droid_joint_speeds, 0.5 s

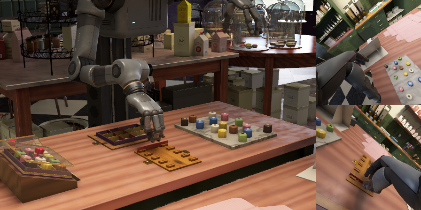R joints 4 22 7 97 15 -61 10, 580 -427 45, 10 -2 -99, 98 -19 10, 14, tips 17 32 124, 25 62 125, 6 62 124, -13 40 66. L joints 90 40 -65 84 -117 82 -117, 605 -33 329, 0 0 -100, -100 0 0, 96, tips 17 13 122, 29 -106 123, 6 -107 125, -18 -107 121. Torso joints 752. Camera 1509 -1359 506, -67 69 -27, 72 70 -1

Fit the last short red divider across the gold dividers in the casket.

[0.00, -0.02, 0.00, -0.07, 0.01, 0.07, -0.01, 0.86, 0.000, 0.000, 0.000, 0.000, 0.000, 0.000, 0.000, 0.000, 0.000, 0.000, 0.000, 0.000, 0.00, 0.00, 0.00, 0.00, 0.00, 0.00, 0.00, 0.00, 0.000, 0.000, 0.000, 0.000, 0.000, 0.000, 0.000, 0.000, 0.000, 0.000, 0.000, 0.000, 0.000]
